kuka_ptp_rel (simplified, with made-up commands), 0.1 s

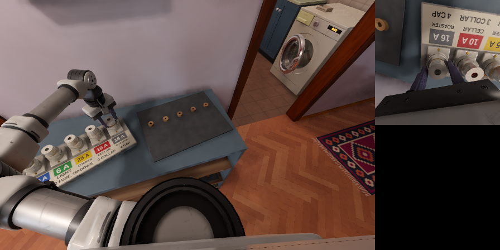R joints -81 95 96 91 86 84 117, 688 323 884, 0 0 -100, -80 59 1, 48. Torso joints 641. Base. Camera 244 -5 1423, 60 -4 -80, -6 -100 0

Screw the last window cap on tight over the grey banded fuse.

PTP_REL {A1 0.02, A2 0.29, A3 0.29, A4 -0.02, A5 -0.39, A6 -0.28, A7 -11.85}
